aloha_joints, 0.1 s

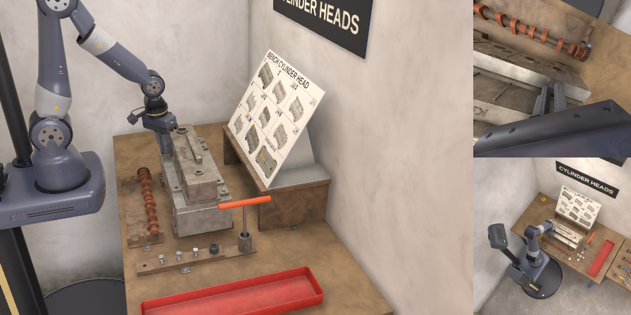R joints -5 19 117 0 39 148, 380 27 125, 9 0 -100, -60 80 -5, 11. Torso joints 545. Base. Camera 261 -1239 793, 24 84 -49, 96 -28 -1
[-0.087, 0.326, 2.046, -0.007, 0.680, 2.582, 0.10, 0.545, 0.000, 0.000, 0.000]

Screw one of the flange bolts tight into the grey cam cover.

[-0.096, 0.323, 2.052, -0.024, 0.668, 2.612, 0.19, 0.545, 0.000, 0.000, 0.000]
